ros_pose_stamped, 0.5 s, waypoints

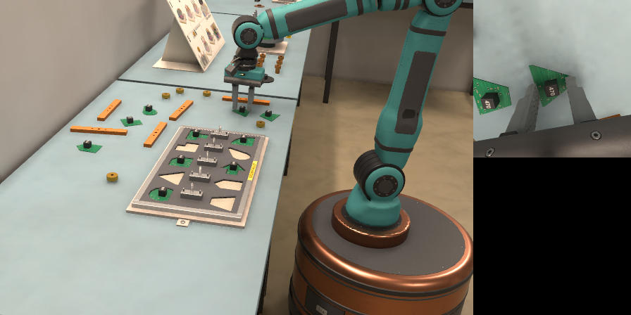R 518 70 21, 0 0 -100, 98 -21 0, 34. Camera 462 1683 647, 4 -90 -44, -100 -7 6
pose: {position: {x: 0.5181, y: 0.0702, z: 0.0208}, orientation: {x: -0.777, y: -0.630, z: 0.000, w: 0.000}}
gripper: {position: 0.0340}

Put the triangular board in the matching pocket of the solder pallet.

pose: {position: {x: 0.5182, y: 0.0711, z: 0.0337}, orientation: {x: -0.777, y: -0.630, z: 0.000, w: 0.000}}
gripper: {position: 0.0000}
